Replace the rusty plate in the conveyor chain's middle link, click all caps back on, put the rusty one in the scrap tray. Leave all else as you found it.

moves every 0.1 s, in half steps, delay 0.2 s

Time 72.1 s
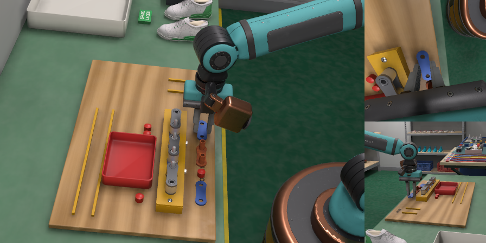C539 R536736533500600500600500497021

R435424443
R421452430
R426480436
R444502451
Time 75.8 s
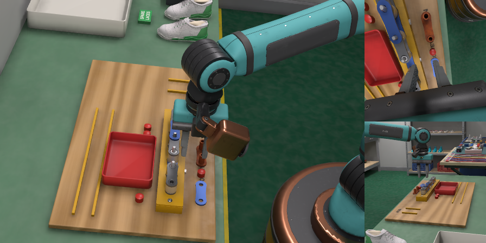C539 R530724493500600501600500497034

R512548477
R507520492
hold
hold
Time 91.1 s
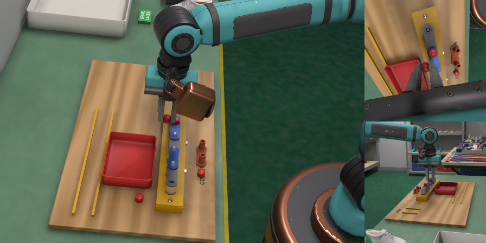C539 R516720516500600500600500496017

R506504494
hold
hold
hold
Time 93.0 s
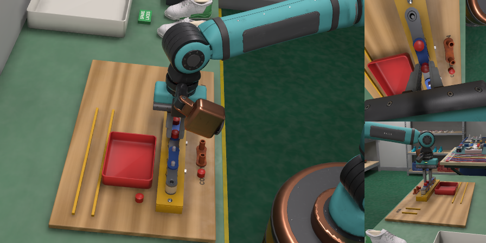C539 R518726513500600500600500496017

hold
hold
R503492501500500500517
hold
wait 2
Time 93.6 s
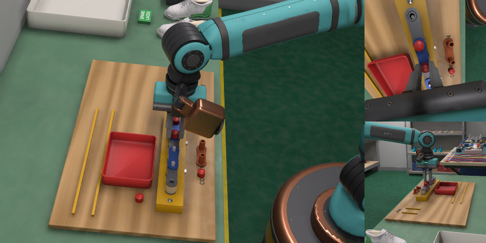C539 R518725513500600500600500496031

R500496500
R501488502
R507472496
R515452487
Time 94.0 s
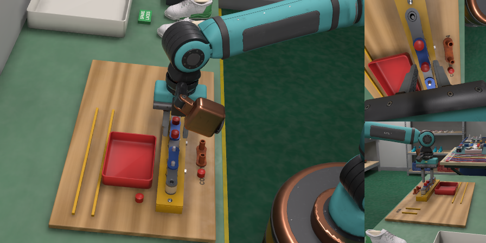C539 R518725513500600500600500496034

R533448469
R553460448
R569494435
R573530430
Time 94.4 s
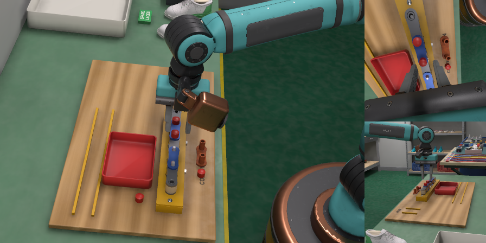C539 R521718510500600500600500496034

R565566440
R548598456
R531596473
R515564487
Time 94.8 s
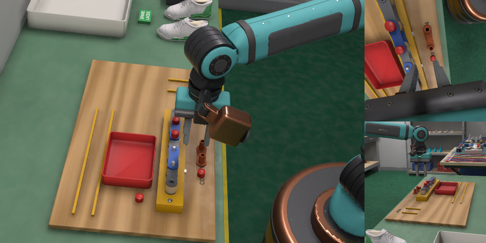C539 R532723499500600500600500496034

hold
R504504500
hold
hold
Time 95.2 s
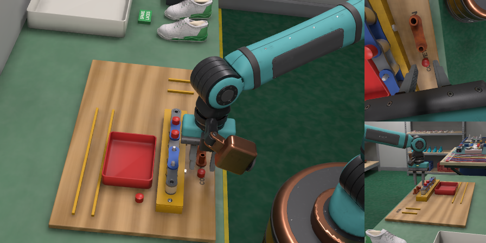C539 R534734497500600500600500496034

R501510502
R501520502
R501528502
R501526502
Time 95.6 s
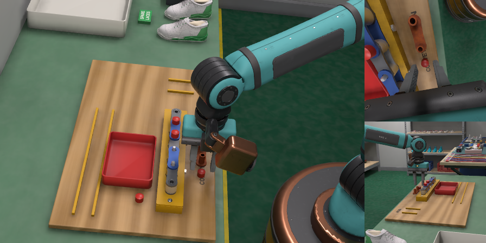C539 R535734497500600500600500496034

R501516502
hold
hold
hold
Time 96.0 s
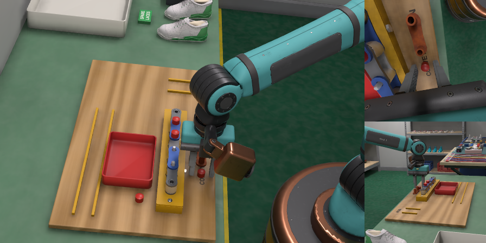C539 R534739497500600500600500496034

R503498501500500500466
hold
hold
hold
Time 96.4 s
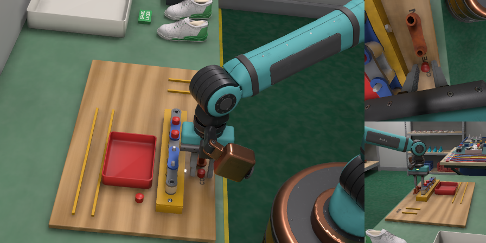C539 R534739497500600500600500496018

R501496502
R500488500
R500474500
R494442501
R484412505
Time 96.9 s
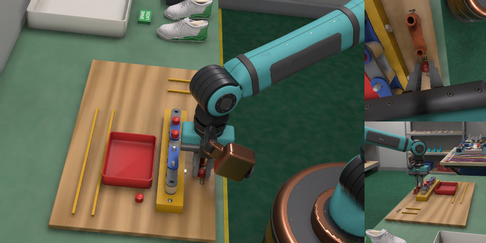C539 R534738497500600500600500496017

R465400511
R444410516
R428438519
R421466520
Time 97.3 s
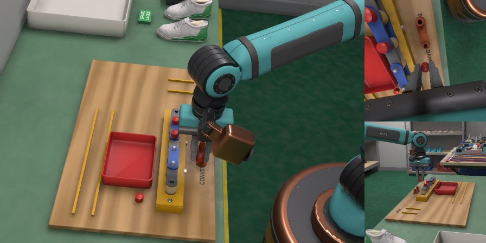C539 R530724498500600500600500496017

R437490518
R460506511
R481508507
hold
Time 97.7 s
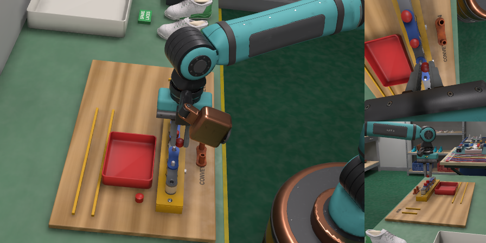C539 R519721501501600500600499496017

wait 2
R503498501
hold
R503502501
R503508501
R503516501
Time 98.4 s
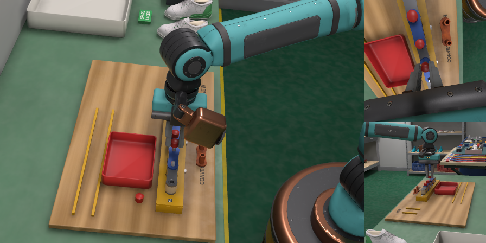C539 R518722501500600500600500496017

R503520501
R501524502
R501526502
R501524502
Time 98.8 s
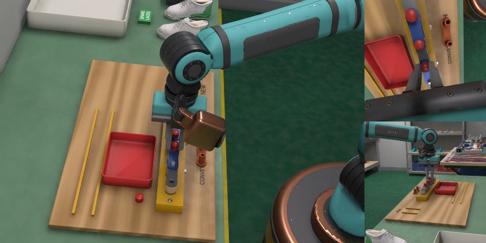C539 R518724501500600500600500496017

hold
hold
R503522501
hold
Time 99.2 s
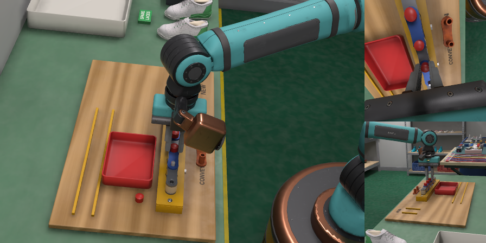C539 R518725501499600499600501496017

hold
R503506501
R503496501
R503492501
hold
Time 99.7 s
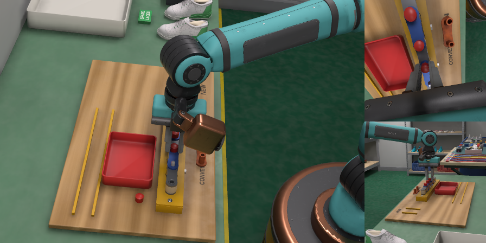C539 R518726501500600500600500496017

hold
hold
R503492501500500500517
hold
hold
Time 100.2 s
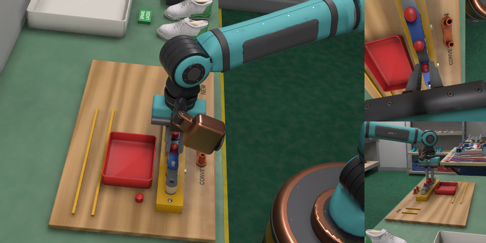C539 R518726501500600500600500496017

hold
R500496500
R501486502
R497474495
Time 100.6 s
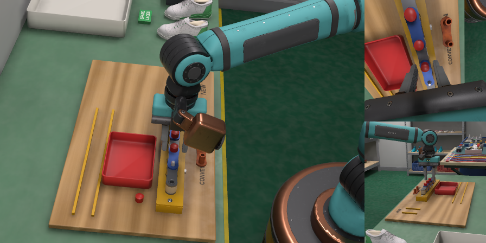C539 R518725501500600500600500496034

R492460486
R477456465
R463460440
R450476421
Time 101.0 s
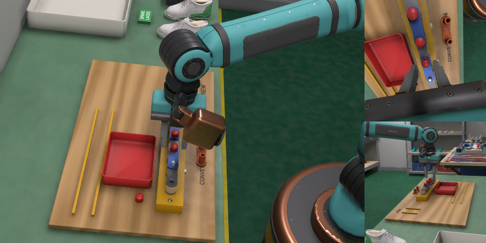C539 R517721500500600500600500496034

R443498408
R443524408
R447546415
R457568430
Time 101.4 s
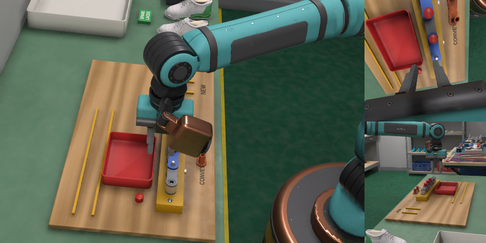C539 R508718485500600500600500496034

R468586449
R482580469
R491552484
hold
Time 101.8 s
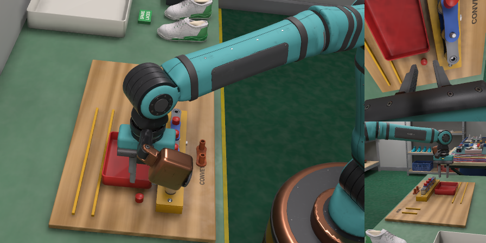C539 R502729476500600500600500496034

R500504500
hold
R501498502
R501500502
R501508502
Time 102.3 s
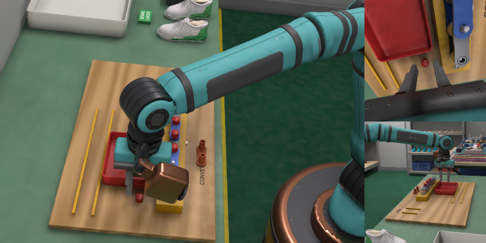C539 R501734475500600500600500496034

R501520502
R501526502
R501526502
hold
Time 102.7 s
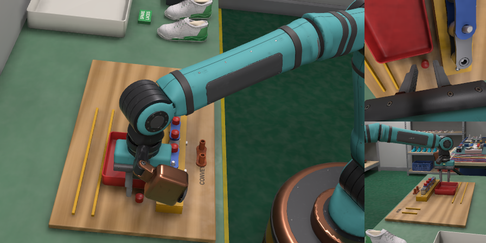C539 R501736475500600500600500496034

hold
hold
hold
R501498502500500500466
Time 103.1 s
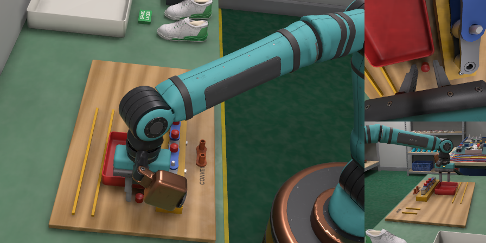C539 R501739475500600500600500496034

hold
hold
hold
R503496501
R503488501
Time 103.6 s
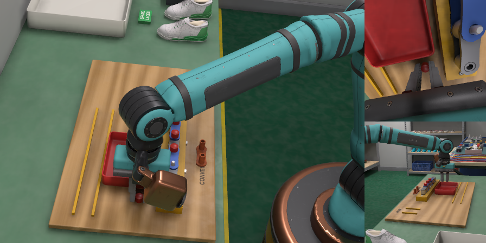C539 R501739475500600500600500496017

R504474502
R509440508
R519410517
R538398534
R557408550
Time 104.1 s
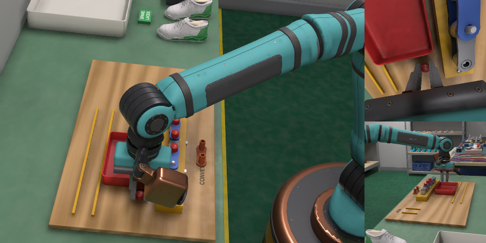C539 R501734475500600500600500496017

R574438564
R581466569
R567492556
R545508539500500500500
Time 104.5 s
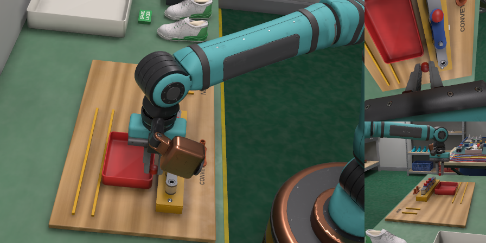C539 R510721483500600500600500496017

hold
hold
hold
R504498502
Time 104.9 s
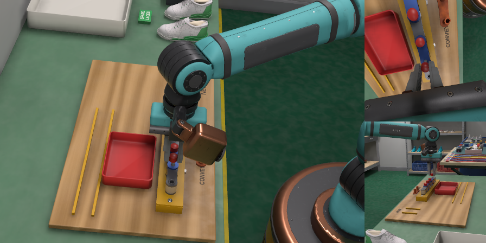C539 R517722489500600500600500496017

hold
hold
R501504502
R501512502
R501520502
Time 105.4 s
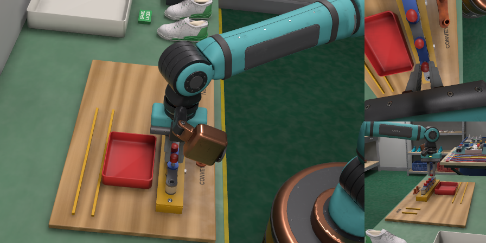C539 R517722489500600500600500496017

R501522502
R501524502
R501524502
R501524502
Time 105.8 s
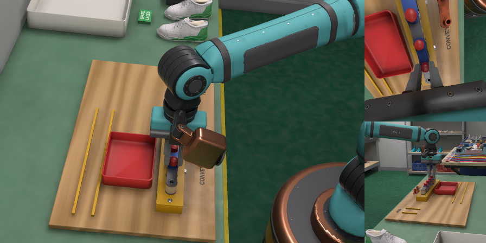C539 R517725489500600500600500496017

R501524502
hold
hold
R503520501
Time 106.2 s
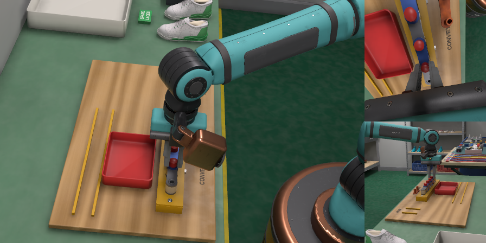C539 R517726489499600499600501496017

hold
R503512501
R503500501
R503494501
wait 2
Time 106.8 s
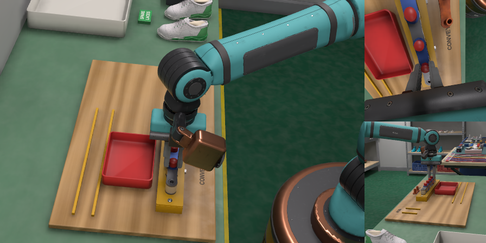C539 R517726489500600500600500496017

hold
hold
R503492501500500500517
hold
R501494502
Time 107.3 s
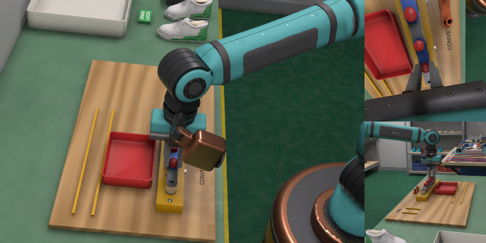C539 R517726489500600500600500496029

hold
R501494502
R501486502
R506474506
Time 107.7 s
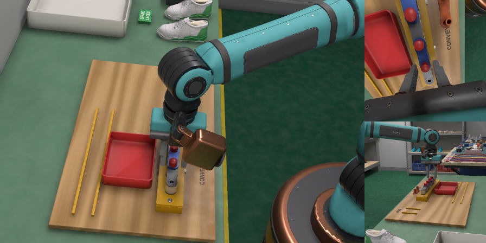C539 R517725489500600500600500496034

R511462515
R524456530
R539460551
R554474570
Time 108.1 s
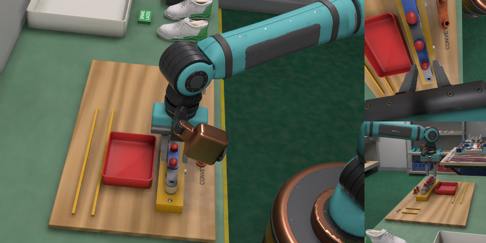C539 R518721490500600500600500496034

R564492583
R565514585
R560536581
R550556566
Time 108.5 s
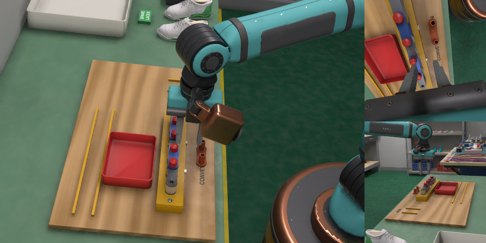C539 R526718501500600500600500496034

R538574550
R524570530
R513548515
R507520508
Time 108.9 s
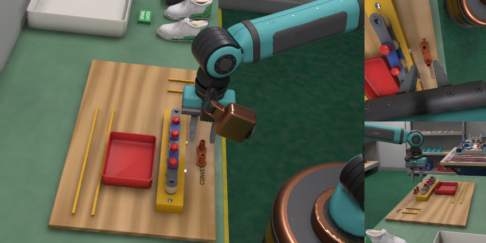C539 R535729512500600500600500496034

hold
hold
hold
R502522499
R502542499
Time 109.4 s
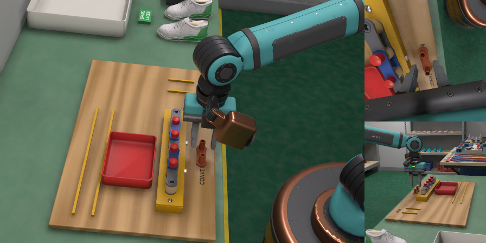C539 R535731513500600500600500496034

R502550499
R500538500
R501520502
hold
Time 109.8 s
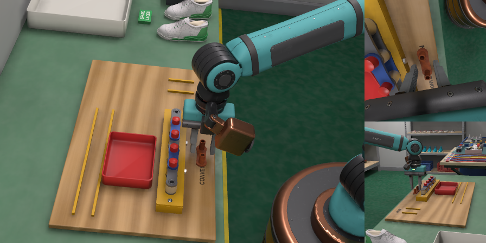C539 R535737512500600500600500496034

hold
hold
R503498501500498500466
hold
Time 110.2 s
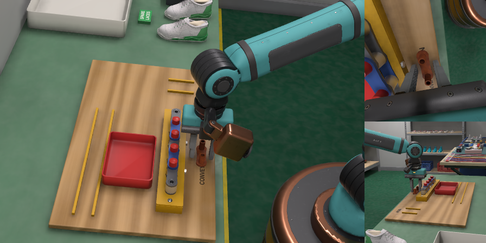C539 R535740513500600500600500496034

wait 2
R503496501
R503488501
R500474500
R489440497
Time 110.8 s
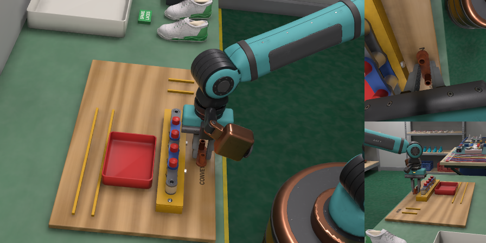C539 R535740513500600500600500497021

R475410493
R454394487
R433396483
R413416476
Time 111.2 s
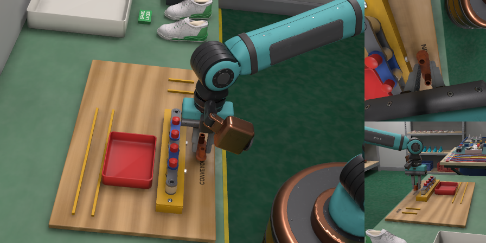C539 R534732512500600500600500497021

R396436472
R385462469
R381486469
R385516469
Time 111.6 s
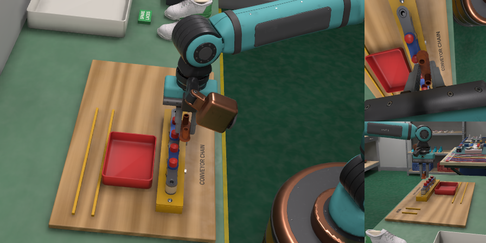C539 R521718509500600500600500497021

R394540473
R418566478
R441580486
R467564491
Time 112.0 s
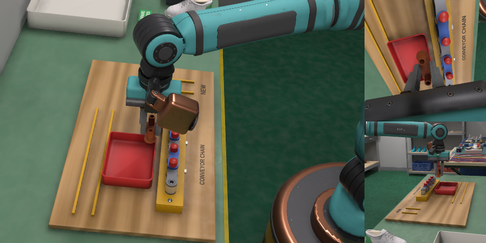C539 R500719503501600500600499497021

hold
hold
hold
hold
